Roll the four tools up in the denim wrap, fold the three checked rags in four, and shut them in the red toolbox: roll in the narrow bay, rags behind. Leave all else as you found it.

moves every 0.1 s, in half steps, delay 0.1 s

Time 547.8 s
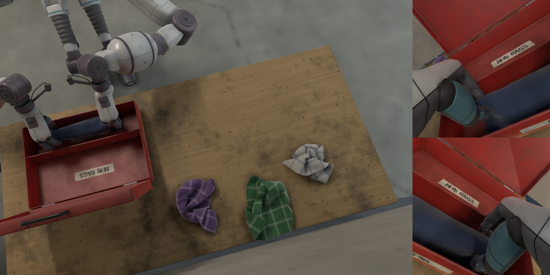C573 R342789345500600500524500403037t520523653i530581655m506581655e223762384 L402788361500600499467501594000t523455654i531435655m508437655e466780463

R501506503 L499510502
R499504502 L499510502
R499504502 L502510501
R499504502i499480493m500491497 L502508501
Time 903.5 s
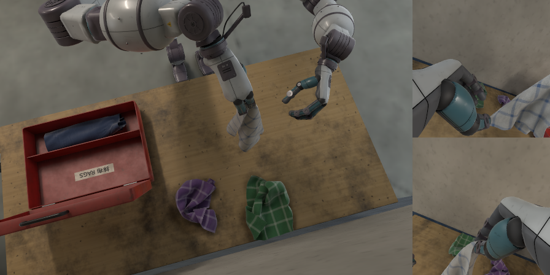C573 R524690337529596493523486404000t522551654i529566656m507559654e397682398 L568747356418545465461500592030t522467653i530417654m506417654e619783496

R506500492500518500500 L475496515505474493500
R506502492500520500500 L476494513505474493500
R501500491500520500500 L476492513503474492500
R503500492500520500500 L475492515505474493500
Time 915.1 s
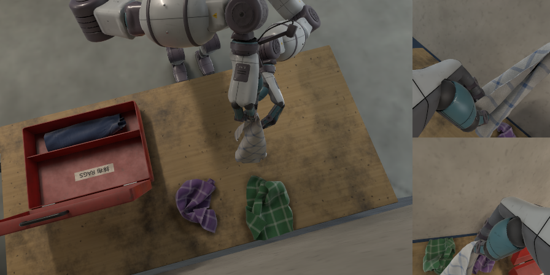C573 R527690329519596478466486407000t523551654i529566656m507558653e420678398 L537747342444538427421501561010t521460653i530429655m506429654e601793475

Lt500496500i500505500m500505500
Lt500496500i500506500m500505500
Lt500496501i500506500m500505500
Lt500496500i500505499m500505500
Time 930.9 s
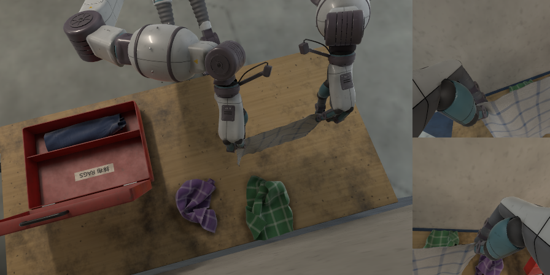C573 R522715316522597486481490402000t523551654i529566656m507558653e410694392 L581715334487598484464510593000t521452653i530437655m505442653e608730457

R502546472494492501500e493524493 L499546473495498497500
R499546480494494501500e486520495 L500546483493500495500
R497544501493496500500e475518497 L496544499492500497500
R495542518490498500500 L491544516491500499500
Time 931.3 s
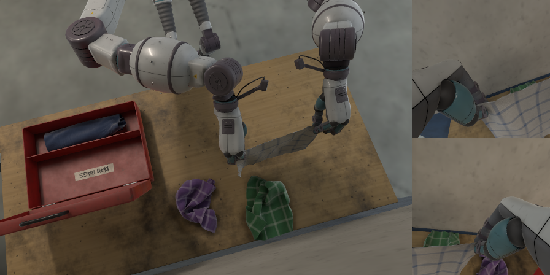C573 R522725309522596483486486402000t523551654i529566656m507558653e408700390 L581726328489598480464515592000t521452653i530437655m505442653e608737458

R491544530490498500500 L490544529492500497500
R491542535492500502500 L489542536492500497500
R490540539494500501500 L487542540494500498500e531530543
R489540541494500501500 L488542543494500498500
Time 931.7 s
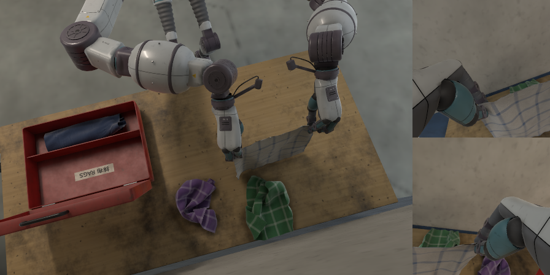C573 R520733314521595478487480403000t523551654i529566656m507558653e402703390 L580733333491597475464520591000t521452653i530437655m505442653e612743463

R488538543494500501500e472508502 L489538544
R487538544494500501500e473504503 L487536544496502499500
R488534545 L487536544
R488538545497500501500 L488538545497500498500
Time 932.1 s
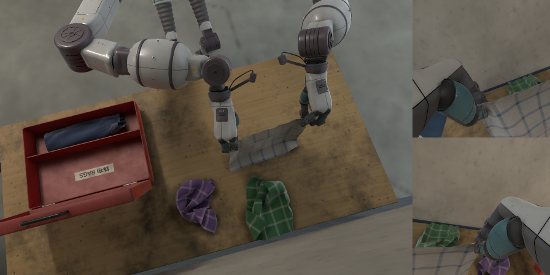C573 R518740323521594473487476404000t523551654i529566656m507558653e396705390 L577741341493595471464524590000t521452653i530437655m505442653e618749472

R489536544497500501500 L488536543
R488538543496500502500 L487538544496500499500
R488536543496500502500e482508502 L487536544
R488538545496500502500e482508502 L488538545496500499500
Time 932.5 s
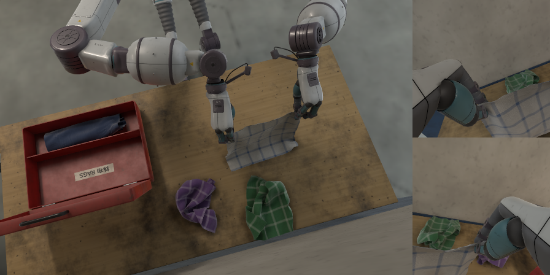C573 R515748332521593471487473405000t523551654i529566655m507558653e392708390 L574749350494595468464528589000t521452653i530437655m505442653e622755481

R488534545497500501500e484510501 L487536544
R488540545499500502500e486516500 L487540544
R489536541e487510501 L489536541
R489536541503500499500 L489536541e512504535
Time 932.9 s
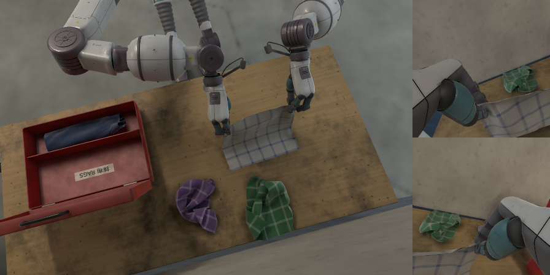C573 R512756341520593468487470405000t523551654i529566655m507558653e388711391 L572756359495594466464530589000t521452653i530437655m505442653e625759490

R488536543 L488538543504500501500
R489536544506500499500 L488536543506502502500
R489540544507500500500 L488538543508502503500
R489538541507500500500 L490536542508500503500
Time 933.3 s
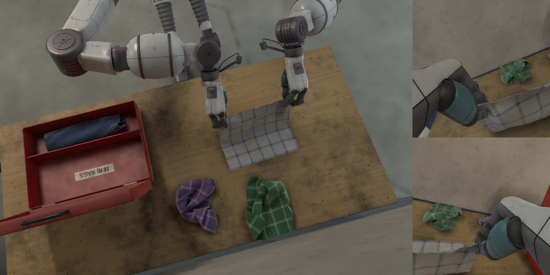C573 R510763350521593470487472405000t523551654i529566655m507558653e386714391 L569764368494595468465528589000t521452653i530437655m505442653e628760497

R489536541507500500500e490514500 L488538543508500503500
R489536541507500500500e490510500 L489536541506500502500
R488534538e497510501 L488534538506500502500
R490530532504500501500 L492530533
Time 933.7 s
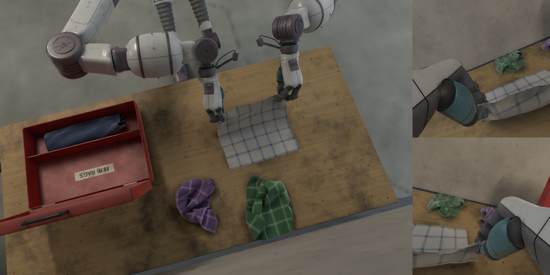C573 R508771359521594474487477404000t523551654i529566656m507558653e384717391 L567771377492596472464524590000t521452653i530437655m505442653e629762503

R496518524 L494518523503500502500
R497514515503500499500 L494514515
R500506507503500499500 L498504506
L502502501
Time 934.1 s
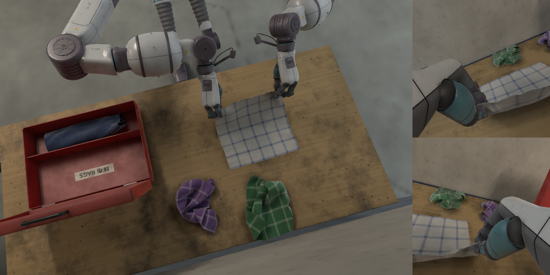C573 R506775364521595476487479403000t523551654i529566656m507558653e383719391 L565776382491596474464521591000t521452653i530437655m505442653e630763507

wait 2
L500500500
hold
R499498502 L499500502
L499498502
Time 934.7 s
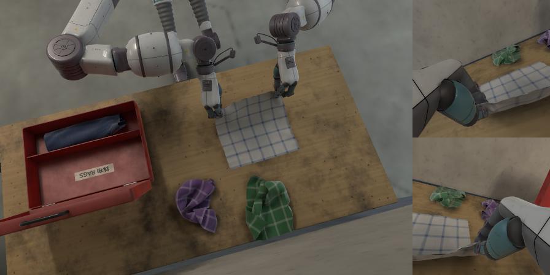C573 R506775364522595477487480403000t523551654i529566656m507558653e383719391 L565776382491596474464521591000t521452653i530437655m505442653e630763507

R499498502
hold
hold
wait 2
R501500496502498501500 L502502497503500499500
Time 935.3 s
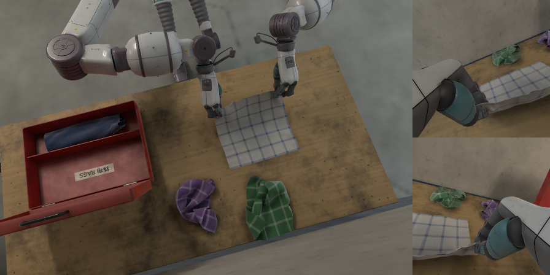C573 R506775364522595477487480403000t523551654i529566656m507558653e383719391 L565776383491596474464521591000t521452653i530437655m505442653e630763507

R504502491505496503500 L504504491506502502500
R506506480509494504500 L506506480511504502500
R508512474514492507500 L510510471513504502500
R511514466518488510500e506492499 L513514460517506500500
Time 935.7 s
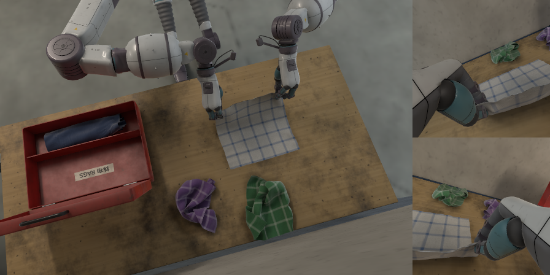C573 R507776362520596482490484402000t523551654i529566656m507558653e383719391 L566777380490597479465516592000t521452653i530437655m505442653e630763505

R514514461520486509500 L515516457522506500500
R514514459522486508500 L515514454522506503500e485490448
R512516457522486508500 L516516455522504503500
R513518456521488505500 L517518454521502505500
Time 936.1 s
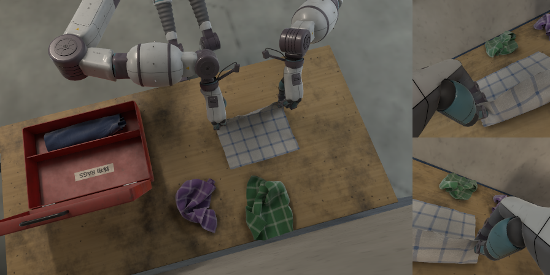C573 R509779355514599498501498400000t523551654i529566656m507558653e385719390 L569780372488599494469501595000t521452653i530437655m505442653e626762495

R515518454522490503500 L516518453521502505500
R513518453522490500500e522512493 L516520453521500505500
R513518453522490500500e525512493 L516520453521500505500
R513520453522492500500e530516492 L516520453521500505500
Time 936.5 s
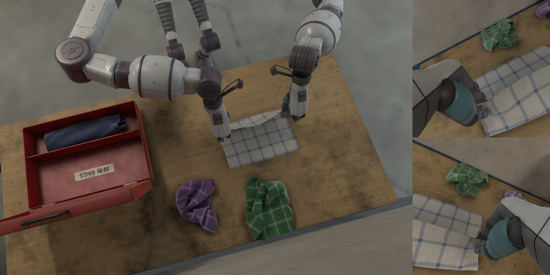C573 R512783346511598515508514401000t523551654i529566656m507558653e389721389 L572784363484598510470485594000t521452653i530437655m505442653e622761484

R515520454523492501500e538518490 L516518453520500506500
R513520453523494501500e543514491 L516518453520500506500
R513520453522494503500 L516522453523500506500
R514520451522496503500 L514520451523500506500
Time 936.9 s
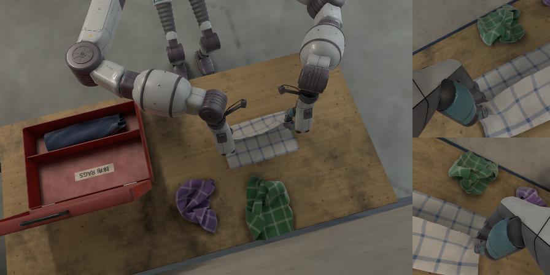C573 R515787338508595532513531406000t523551654i529566656m507558654e397724387 L575788355479594525472469591000t521452653i530437655m505442653e615760471

R513524453522496503500 L513522453523500506500
R513524453522498503500 L515524454521500505500
R512524457520498502500 L513522456519500504500
R511524464518498503500 L512524462517500504500
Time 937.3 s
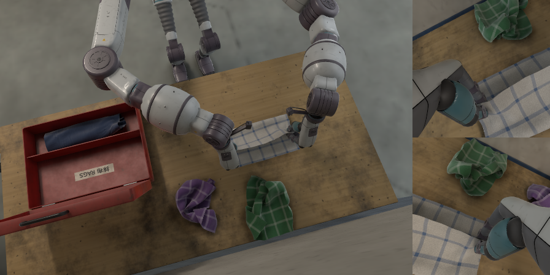C573 R518791329504588547514546412000t523551654i529566656m507558654e409729385 L578792346474588540474453585000t521452653i530437655m505442653e605757458

R509522470513500502500 L510520468513500502500
R508516478509500501500 L508516478509500501500
R505508486504500501500 L505508486
L502502494
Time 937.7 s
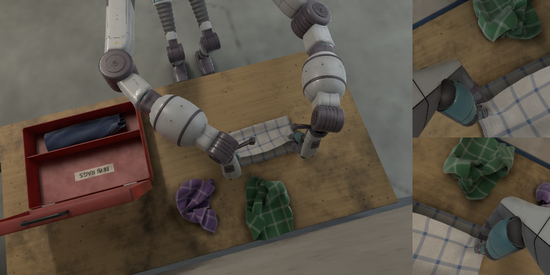C573 R520795323503583555514554417000t523551654i529566656m507558654e421733385 L580796340472583548475445580000t521452653i530437655m505442653e595754448

hold
R500500500
hold
hold
hold
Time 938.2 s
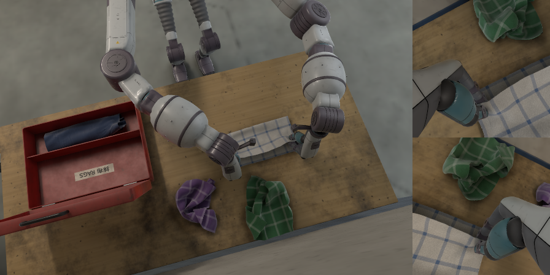C573 R520795323503583555514554417000t523551654i529566656m507558654e422733385 L580796340472583548475446580000t521452653i530437655m505442653e594754447

hold
Rt503532485m500492495
Rt502522490i500484493m500499497 L500500500502500501500t503478491i499515493m501501498
Rt500502497i501501498m499512500 Lt501497497i499498498m500489500
Rt499487500i501513500m500516501 Lt500510500i499486500m501487500
Rt499484500i500516500m500516501 Lt500514501i499482501m500481502
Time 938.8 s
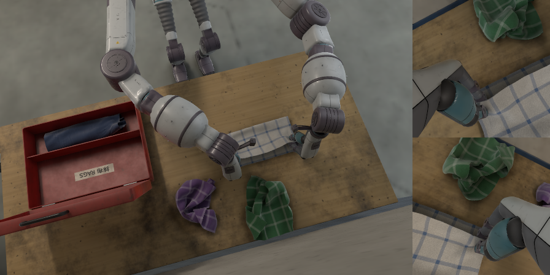C573 R520795323503584555514554417000t523552653i530567655m506561652e422733385 L580796340472583548475445580000t522451652i531435655m506438653e594754447

Rt499483501i500512499m500514501 Lt500515502i500486500m500486502
Rt500493500i500503499m500507501 Lt500506501i500495499m500492501
Rt500499501 Lt500501500i500501499m500499500
hold
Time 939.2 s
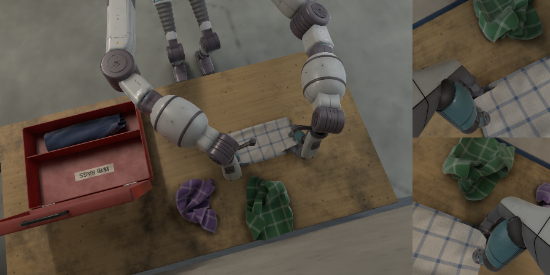C573 R520795323503583555514554417025t521535653i530581654m506579654e422733385 L580796340472583548475445580025t521465653i530419655m506420655e594754447

Rt500501500 Lt500499500
hold
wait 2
R501500496 L502500497498500499500
R502498489 L504498491
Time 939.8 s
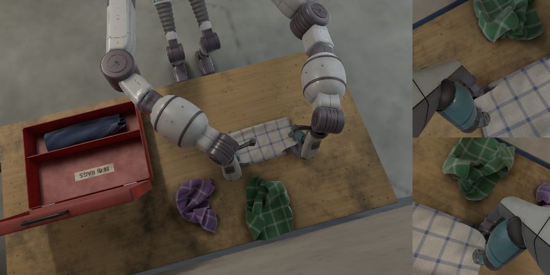C573 R520795323503583555514554417023t522536653i530580654m506580655e422733385 L580796340472583548475445580023t521464653i530421655m506421654e594754447

R505496479496500499500e514490500 L508494478497500498500
R508494471493500500500 L509492470492498497500
R505488465489502498500 L514486466489500495500
R507480466485500497500 L516480467485500494500
